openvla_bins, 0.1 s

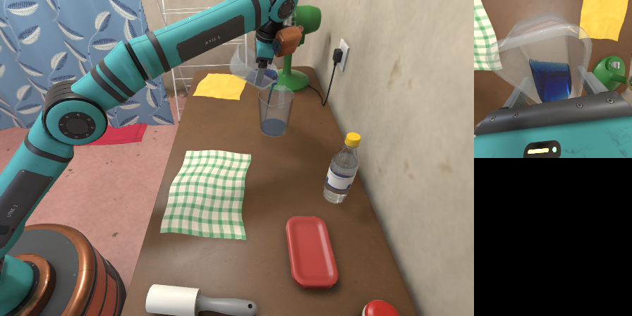R 65 -281 828, -14 50 85, 0 -86 50, 90. Camera 601, -5 -72 -70

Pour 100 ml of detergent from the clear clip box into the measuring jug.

128 128 128 128 128 128 185
